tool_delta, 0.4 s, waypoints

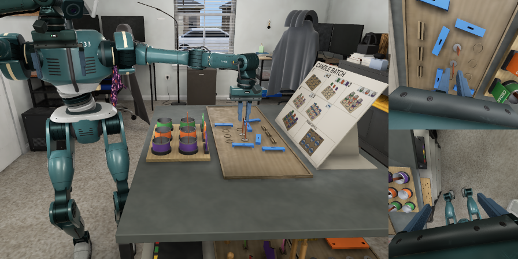R -396 155 813, 0 100 0, -95 0 -31, 110. L 189 353 969, 0 100 1, -100 0 -3, 16. Base. Camera 430, 0 38 92, 100 0 0

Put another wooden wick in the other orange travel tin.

R500500500 L500500511500501500500 B500500500
